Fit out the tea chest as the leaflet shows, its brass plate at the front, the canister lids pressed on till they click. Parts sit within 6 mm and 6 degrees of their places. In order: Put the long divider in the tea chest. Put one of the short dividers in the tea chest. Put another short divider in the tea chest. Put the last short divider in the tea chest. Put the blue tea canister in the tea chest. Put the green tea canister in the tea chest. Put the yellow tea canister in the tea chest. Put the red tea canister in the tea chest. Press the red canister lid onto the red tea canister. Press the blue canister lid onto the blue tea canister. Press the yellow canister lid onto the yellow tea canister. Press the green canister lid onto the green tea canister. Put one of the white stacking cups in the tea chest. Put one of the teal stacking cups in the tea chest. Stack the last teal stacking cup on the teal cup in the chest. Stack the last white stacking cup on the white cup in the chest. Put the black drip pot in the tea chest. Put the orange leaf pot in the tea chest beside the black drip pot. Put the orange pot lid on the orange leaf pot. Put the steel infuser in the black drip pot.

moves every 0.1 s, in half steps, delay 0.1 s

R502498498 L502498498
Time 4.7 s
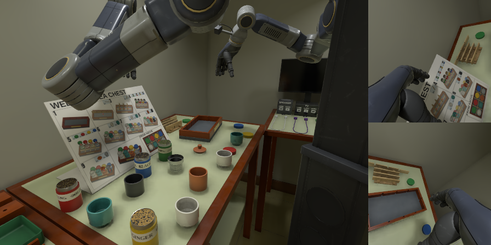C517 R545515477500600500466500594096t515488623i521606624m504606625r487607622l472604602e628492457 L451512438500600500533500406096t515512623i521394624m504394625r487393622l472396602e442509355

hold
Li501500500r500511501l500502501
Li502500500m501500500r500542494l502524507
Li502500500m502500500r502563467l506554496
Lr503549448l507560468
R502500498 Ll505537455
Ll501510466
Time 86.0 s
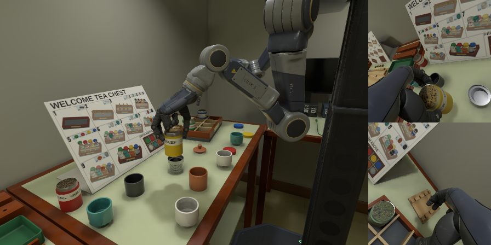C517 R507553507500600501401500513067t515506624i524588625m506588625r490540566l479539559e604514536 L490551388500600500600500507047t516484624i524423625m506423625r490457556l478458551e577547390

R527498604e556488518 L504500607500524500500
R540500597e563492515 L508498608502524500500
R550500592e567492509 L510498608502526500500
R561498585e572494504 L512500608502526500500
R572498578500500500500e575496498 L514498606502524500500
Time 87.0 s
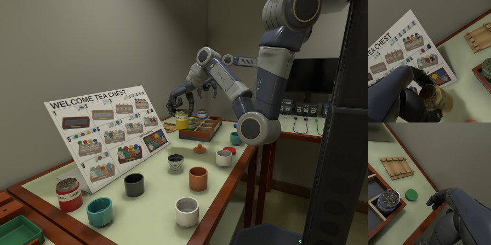C517 R538553552499600500401499513067t515506624i524588625m506588625r490540566l479539559e640511536 L498551448500600499592500461047t517484624i524423625m506423625r490457556l478458551e545545378

R524506519 L529498602502524500500
R510504505 L533498602502524500500
R504502498 L533498602502526500500
L535498600502526500500
L535498600502524498500
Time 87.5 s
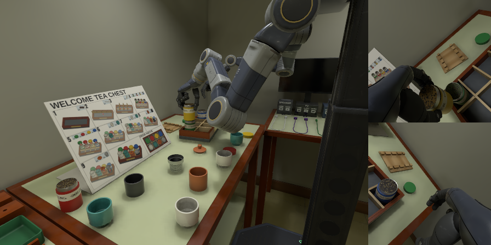C517 R541554555500600500401500513067t515506624i524588625m506588625r490540566l479539559e643512535 L506551477499600499581500441047t516484624i524423625m506423625r490457556l478458551e528537392

L535498602502524498500
L535498602502524500500
L533504598502526500500e481464566
L532514594504528500500e487466559
L526530577504522500500
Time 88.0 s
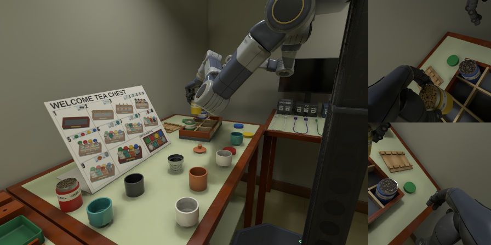C517 R541554555500600500401500513067t515506624i524588625m506588625r490540566l479539559e643512535 L516553505500600499564500423047t516484624i524423625m506423625r490457556l478458551e521528411

L517548548
L508550521
L502536504
L498518496
hold
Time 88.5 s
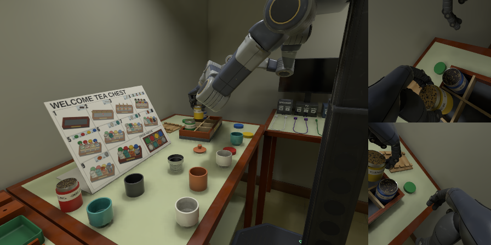C517 R541554554500600500401500513067t515506624i524588625m506588625r490540566l479539559e643512535 L518563512499600500561500421047t516484624i524423625m506423625r490457556l478458551e524528414

R500498498
hold
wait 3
R501498494 L498498496
R499498492
L500498496
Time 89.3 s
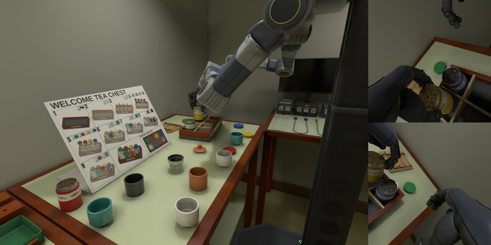C517 R541554554500600500401500513067t515506624i524588625m506588625r490540566l479539559e643512535 L518563512500600500561501421047t516484624i524423625m506423625r490457556l478458551e524529413

hold
R502498498
hold
L500506498
L500518498
L502532498
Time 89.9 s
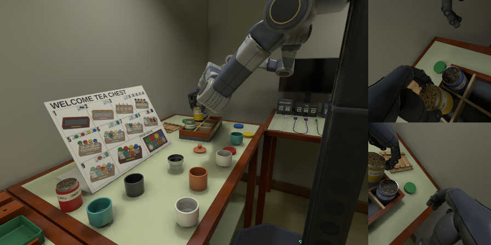C517 R541554554500600500401500513067t515506624i524588625m506588625r490540566l479539559e643512535 L518565512500600500561501421047t516484624i524423625m506423625r490457556l478458551e525529413

L502540496498500500500
L500536496
L500526496
L502512498
hold
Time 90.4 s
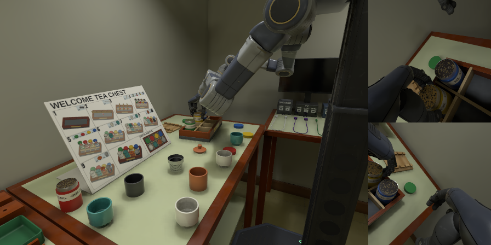C517 R541554554500600500401500513067t515506624i524588625m506588625r490540566l479539559e643512535 L518573512500600499561500421047t516484624i524423625m506423625r490457556l478458551e527531412

hold
Lt500485498i499508499m500508498
L500498498t500498500i500501500m500501500
Lt500501500i500499500m500499500
Lt500502500i500497500m500497500
L500498496t500503500i500496500m500496500
L500496496t500505500i500495500m500495500r500501501l500501501
L500490496t500504500r500501502
L500478496t499501500r500502506l500501504
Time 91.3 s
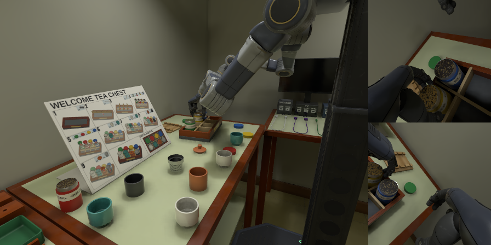C517 R541554554500600500401500513067t515506624i524588625m506588625r490540566l479539559e643512535 L518573511500600499561500421058t516490625i524417625m506417625r490457556l478459551e526531412

L497456492r500501504l501501503e486488500
L492438483t499503500i500496500m500496500r500501507l501501506e480486498
L476430461500496500500r500501505e480492484
L464432440500492498500r500501503l500501504e481502468
L452452422500488500500r500500501l500500502e489512451
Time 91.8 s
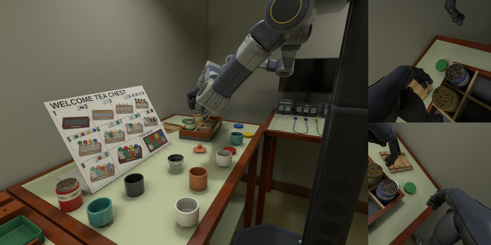C517 R541554554500600500401500513067t515506624i524588625m506588625r490540566l479539559e643512535 L513557504500600500563500423066t515493625i524413625m506413625r490460565l479461558e522529408

L446478409500486500500r500500501l500500501e499520437
L442492405500486500500
L440498405498486500500
L442500405498486500500
L442500405500486500500
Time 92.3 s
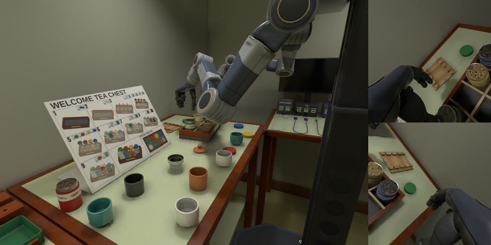C517 R541554554500600500401500513067t515506624i524588625m506588625r490540566l479539559e643512535 L497554479500600500573500432067t515494625i524413625m506413625r490460566l478461559e526536390

L442500407500486500500e524516446
L442500407498486500500e521512452
L442500405498486500500e525512456
L442500405500486500500e526512463
L442498407500486500500e522508466
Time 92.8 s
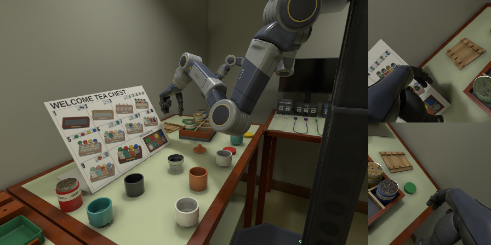C517 R541554554500600500401500513067t515506624i524588625m506588625r490540566l479539559e643512535 L483554457500600500581500441067t515494625i524413625m506413625r490460566l478461559e533541377

L442498407500486500500
L442498405500486500500
L442500405498486500500
L442500407498486500500
L442500407500486502500e497494473
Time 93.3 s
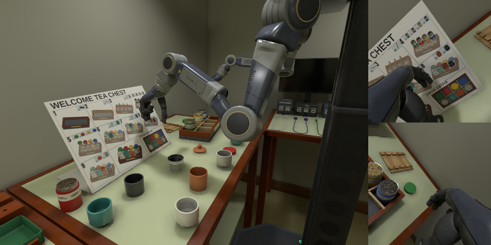C517 R541554554500600500401500513067t515506624i524588625m506588625r490540566l479539559e643512535 L466554432500600500588500452067t515494625i524413625m506413625r490460566l478461559e537541371

L442500405500486502500
L442498405500486500500
L442498407500486500500
L442498407500486500500
L444500407500486500500
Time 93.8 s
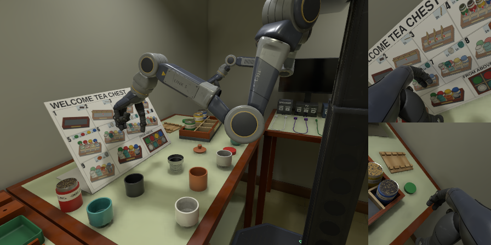C517 R541554554500600500401500513067t515506624i524588625m506588625r490540566l479539559e642512535 L448554404500600500594500465067t515494625i524413625m506413625r490460566l478461559e534538364

L444500405500486502500e479478472
L444498407500486502500
L444498407500486500500
L442498407500486500500
L442500407500486502500
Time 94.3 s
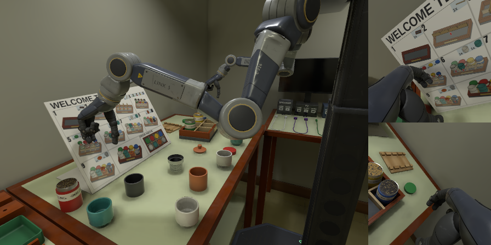C517 R541554554500600500401500513067t515506624i524588625m506588625r490540566l479539559e643512535 L434554381501600501597499476067t515494625i524413625m506413625r490460566l478461559e527532357

L445510411500486502500
L451524418498486502500
L466542442498490502500e485482490
L481552468
L493542487500500502500
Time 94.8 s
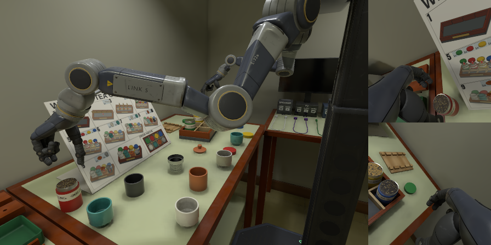C517 R541554554500600501401500513067t515506624i524588625m506588625r490540566l479539559e643512535 L421561361500600500599500487067t515494625i524413625m506413625r490460566l478461559e522526354

L500524498
L504510500
hold
L502498500
hold
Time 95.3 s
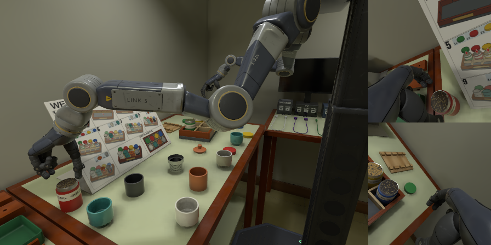C517 R541554554500600500401500513067t515506624i524588625m506588625r490540566l479539559e643512535 L420566360500600500599500487067t515494625i524413625m506413625r490460566l478461559e523527354

hold
hold
L502498502
L504498502
L504498502
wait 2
L502510500
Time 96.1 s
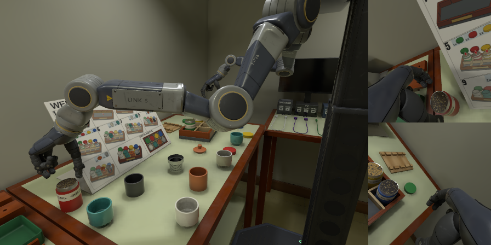C517 R541554554500600500401500513067t515506624i524588625m506588625r490540566l479539559e643512535 L420566361500600500599500487067t515494625i524413625m506413625r490460566l478461559e523527355

L504524500t500498500i500502500m500502500
L504540498t501495500i500503500m500503500r500500499
L504548498t500498500i500503500m500503500r499500500
L504540500t500496500i500505500m500505500r499500500
L502526500t500496500i500505500m500505500r500500501
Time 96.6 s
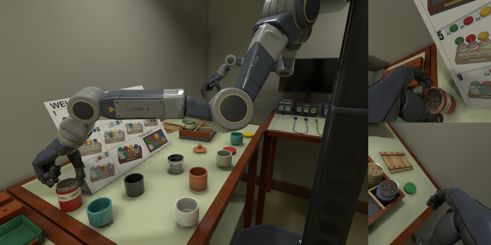C517 R541554554500600500401500513067t515506624i524588625m506588625r490540566l479539559e643512535 L421575361500600500599500487060t515491625i524416625m506415625r490460566l478461559e524529356

L502512498i500505500m500505500
Lt500496500i500505500m500505500
Lt500496500i500505500m500505500
Lt500501500i500505500m500502500
Lt500495499i500502499m500502499r500500499
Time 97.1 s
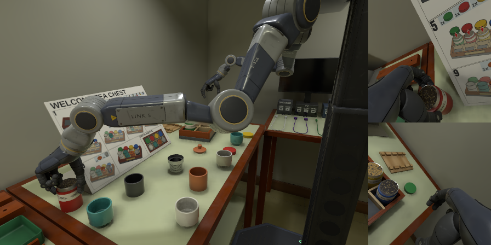C517 R541554554500600500401500513067t515506624i524588625m506588625r490540566l479539559e643512535 L421578360500600500599500487050t515488625i524423626m506422626r490460566l478461559e524529357

Lt501485498i499505499m500506498r500500497l501500498
Lt502476496i499508499m500509498
Lt502476496i499510499m500510498r500500497l501500497
Lt501476495i499513498m500513497r500500497
Lr500500497l501500498
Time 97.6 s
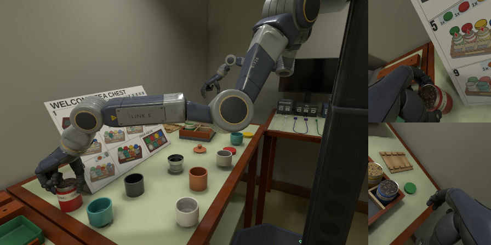C517 R541554554500600500401500513067t515506624i524588625m506588625r490540566l479539559e643512535 L421578360500600500599500487047t515484624i524423625m506423625r490460562l479461556e524529357

L502496500r500500497l500500498
L502490500r500500497l500500498
L502478500
L502456498r500499497l500499498
L502432498
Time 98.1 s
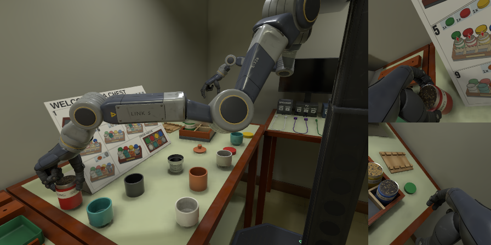C517 R541554554500600500401500513067t515506624i524588625m506588625r490540566l479539559e643512535 L421573361500600500599500487047t515485624i524423625m506423625r490460559l479460553e524529356

L502410498
L504400504t502477496r500499499l500499499e482476480
L519418526500502498500
L538446553500504498500
L552476574500506500500r499499499l500499499
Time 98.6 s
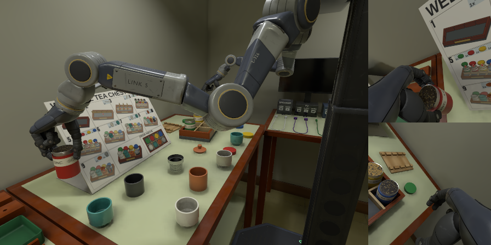C517 R541554554500600501401500513067t515506624i524588625m506588625r490540566l479539559e643512535 L424552366500600500599500485047t515485624i524424625m506423625r490459557l478459552e523527353

L559492587500508500500
L562498593500508498500
L564500592500508498500
L564500592500508500500e526526523
L562500591500508500500t503476495i498512498r500499500e524520521
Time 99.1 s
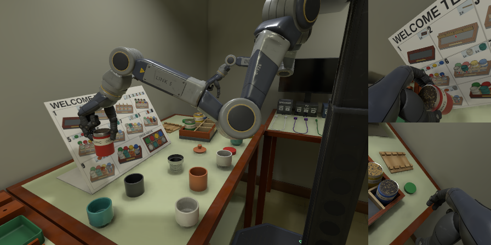C517 R541554554500600500401500513067t515506624i524588625m506588625r490540566l479539559e642512535 L441551391500600500598500479047t515485624i524424625m506423625r490458556l478458551e531536360

L562498591500508500500
L562498591500508498500
L563500589500508498500
L561500589502508500500
L563500589502508500500e506508523
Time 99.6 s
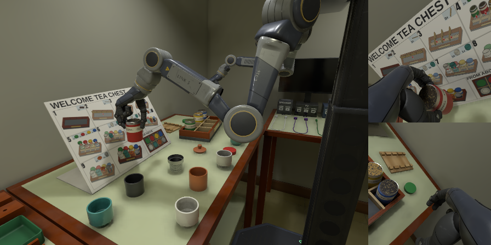C517 R541554554500600500401500513067t515506624i524588625m506588625r490540566l479539559e642512535 L458551416499600500596501471047t516485624i524424625m506424625r490457556l478458551e537540368

L563498589500508498500
L561498589500508498500
L561498589500508500500
L563500589500508500500
L563500589502508500500e479494528
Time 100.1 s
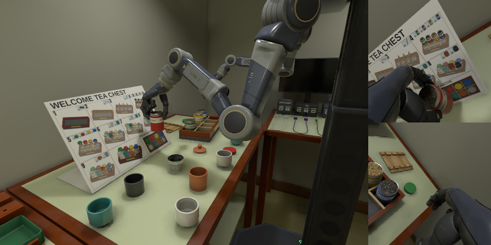C517 R541554554500600500401500513067t515506624i524588625m506588625r490540566l479539559e642512535 L475551441500600500594500465047t516485624i524424625m506424625r490457556l478458551e536541375

L563498589502508500500
L561498587500508500500
L561500589500508500500
L563500589500508500500
L563498589502508498500t501476495e468478557
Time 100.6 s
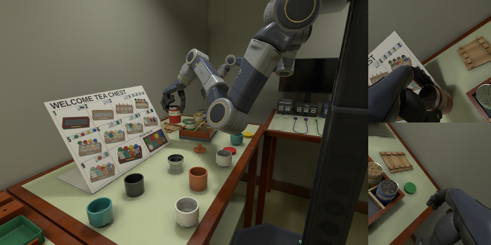C517 R541554554500600500401500513067t515506624i524588625m506588625r490540566l479539559e642512535 L492551466500600500591500458047t516485624i524424625m506424625r490457556l478458551e529538387

L561496589502508498500
L561498587500508500500
L561500587500508500500
L557506583502508500500
L550518572502506500500
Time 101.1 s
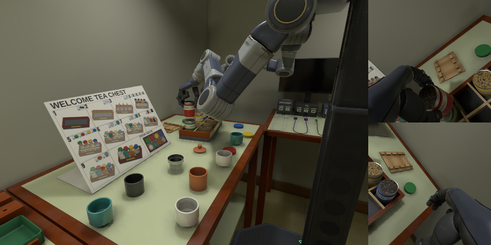C517 R541554554500600500401500513067t515506624i524588625m506588625r490540566l479539559e643512535 L508552490500600500587500451047t516485624i524424625m506423625r490457556l478458551e524532405

L532540542502504500500e508496523
L511556511e509508493
L501546494
L499526494
L500510496
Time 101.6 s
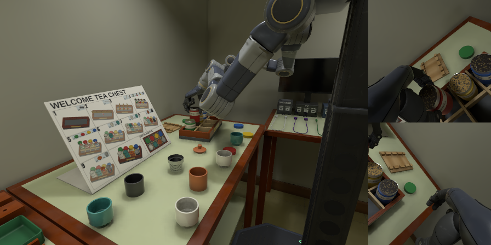C517 R541554554500600500401500513067t515506624i524588625m506588625r490540566l479539559e643512535 L512563496500600500587500450047t516485624i524424625m506423625r490457556l478458551e526533406

hold
hold
hold
hold
Lt500476495m500512497
L498498496
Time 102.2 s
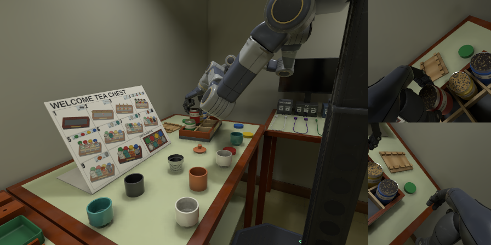C517 R541554554500600500401500513067t515506624i524588625m506588625r490540566l479539559e643512535 L512563496500600500586500450047t515485624i524424625m506423625r490457556l478458551e526533406

L499498494
hold
hold
hold
L502510498
L502522500
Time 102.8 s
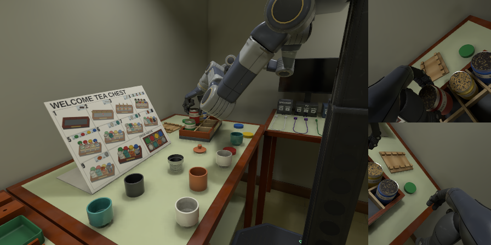C517 R541554554500600500401500513067t515506624i524588625m506588625r490540566l479539559e643512535 L512563496500600500586500450047t514485624i524424625m506423625r490457556l478458551e527534406

L502534500
L500540498
L500534496
L500522496
L500512498
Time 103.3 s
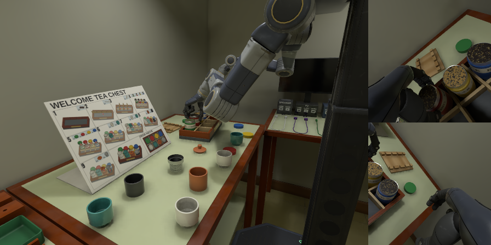C517 R541554554500600500401500513067t515506624i524588625m506588625r490540566l479539559e643512535 L512573496500600500586500450047t514485624i524424625m506423625r490457556l478458551e529536404

hold
Lt503476496
hold
Lt502482497i499509499m500509498
Lt500494500i500503500m500503500
L500498498t500501500i500499500m500499500
Lt500502500i500498500m500498500
R500498496 Lt500502500i500496500m500496500
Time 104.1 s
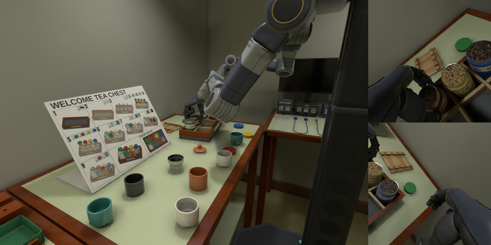C517 R541554554500600500401500513067t515506624i524588625m506588625r490540566l479539559e642512535 L512573496500600500586500450050t514487625i524423625m506422626r490457556l478458551e529536404

R501498488500498500500 Lt500503500i500496500m500496500
R502500478500496500500 L502496496t500503500i500495500m500495500r500502504l501502502
R503500458500490500500 L502488496r500501504l500501503
R501500436500484500500 L500478496t501500500r500502507l501502506
R501502416500480500500e505508492 L497456492l500501503
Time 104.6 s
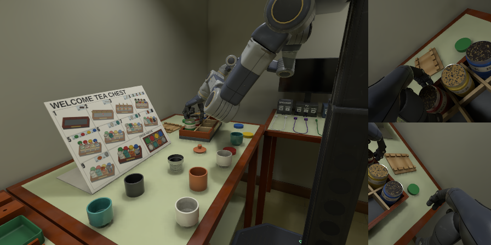C517 R541554548500600500400500508067t515506624i524588625m506588625r490540566l479539559e643513534 L512572496500600500586500450059t514491625i524417625m506416626r490459560l478459553e529535404

R503504400500476500500e505508492 L492438485t501503500i500496500m500496500r500499503l501502503
R504502392500474500500e501510492 L485430470500506500500t500504500r500500502l501501503
R504502392500474500500e495512493 L479434457500512500500r500500502
R502502390500474500500e488512497 L470450444500524500500
R502504390500472500500e482512498 L463466434500534500500r500500501
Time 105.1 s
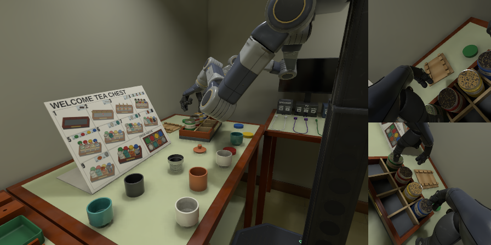C517 R542555521500600501401500485067t515506624i524588625m506588625r490540566l479539559e643516531 L508556489500600501583501444066t515494625i524413625m506412626r490459565l479461559e525535398

R504504392498472500500e478512500 L456482421500538500500e503514420
R504504392498474500500e472512501 L453492412498538500500e513514417
R504504392500474500500 L452496410500538500500e520514424
R504504392500474500500 L451498412500538500500e522510432
R504504392500474500500 L455500419500532500500e516504445
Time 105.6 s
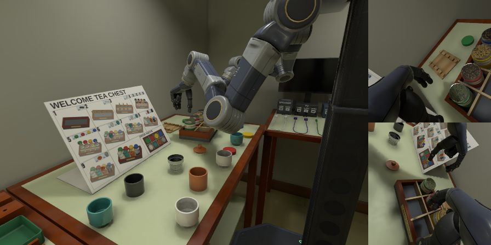C517 R542557491500600500408500460067t515506624i524588625m506588625r490540566l479539559e635520531 L495553467500600501558501419067t515494625i524413625m506412626r490459566l479461559e529539377

R504502392500472500500 L463500434500526500500
R504504394500472500500 L479504457498518500500
R504504394500474500500 L490506479498510500500
R504504394500474500500 L497504492
R504506394498474500500 L500502498
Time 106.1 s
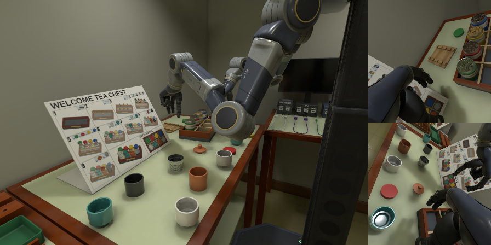C517 R543558462500600501421500438067t515506624i524588625m506588625r490540566l479539559e616526528 L488553455500600500543500410067t515494625i524413625m506412626r490459566l479461559e531539371

R505520396498472500500
R505534402500470502500
R503556418500476502500
R503572438500488502500
R504574464
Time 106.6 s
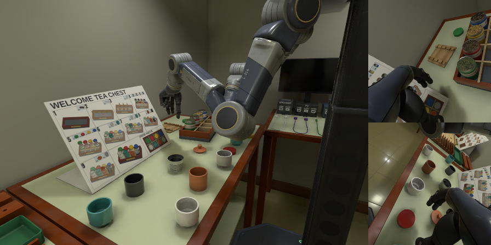C517 R543568437500600501438501421067t515506624i524588625m506588625r490540566l479539559e603533518 L488554455500600500543500410067t515494625i524413625m506412626r490459566l479461559e531539371

R504566484498498500500
R500546496
R502524500
R502508500
hold
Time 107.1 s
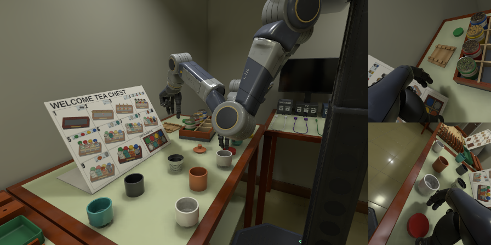C517 R544581433500600500439500421067t515506624i524588625m506588625r490540566l479539559e605535516 L488554455500600500543500410067t515494625i524413625m506412626r490459566l479461559e531539371

hold
hold
R502500500
L504498502
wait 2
L502500500
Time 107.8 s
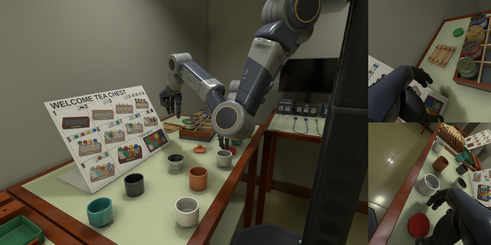C517 R544581433500600500439500421067t515506624i524588625m506588625r490540566l479539559e605535516 L488554455500600500543500410067t515494625i524413625m506412626r490459566l479461559e531539372

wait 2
R502506500
R504514502t500501500i499499500
R504524502502502502500t500508500i499495500m500496500
R504530502t500504500i500496500m500497500
R504524500t500505500i500495500m500495500
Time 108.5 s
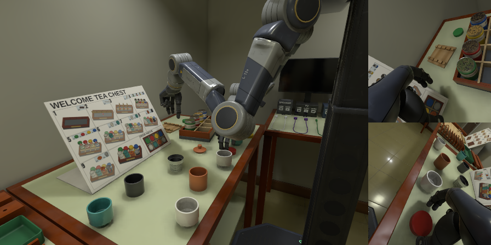C517 R544586433499600501439500421059t515511624i523584625m506585625r490540566l479539559e607535516 L488554455500600500543500410067t515494625i524413625m506412626r490459566l479461559e531539372

R502516500t500504500i500495500m500495500
R502508500i500495500m500495500
Rt500504500i500495500m500495500
Rt500499500i500500501m500495500
Rt500501500i500499500m500499500
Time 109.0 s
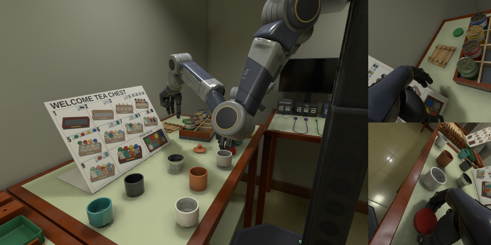C517 R544588434499600501439500421051t515513624i524579626m506579625r490540566l479539559e607535516 L488554455500600500543500410067t515494625i524413625m506412626r490459566l479461559e531539372

Rt501518497i499492499m500493498r500500499l500501499
Rt502534492i499484497m500486496r500500497l500500497
Rt503542486i498479495m500481493l501500497
Rt503540487m500480494r500500497l501501497
Rt504542486i498477495m500478493r500500497
